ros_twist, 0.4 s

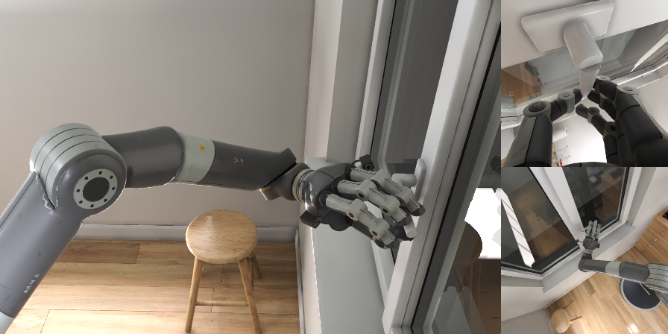R 263 -662 1463, -74 -62 27, -1 41 91, 8, tips 0 -16 174, 30 4 176, 0 15 177, -30 -5 171. Camera -311 -460 2012, 79 2 -62, 2 -100 0

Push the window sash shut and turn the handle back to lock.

twist: {linear: {x: 0.011, y: -0.003, z: -0.096}, angular: {x: -0.01, y: -0.27, z: -0.01}}
gripper: {position: 0.000}
thumb: {thumb_x: 0.000, thumb_y: -0.001, thumb_z: 0.003}
index: {index_x: 0.000, index_y: -0.010, index_z: -0.004}
middle: {middle_x: 0.000, middle_y: -0.012, middle_z: -0.005}
ring: {ring_x: 0.000, ring_y: 0.000, ring_z: 0.000}
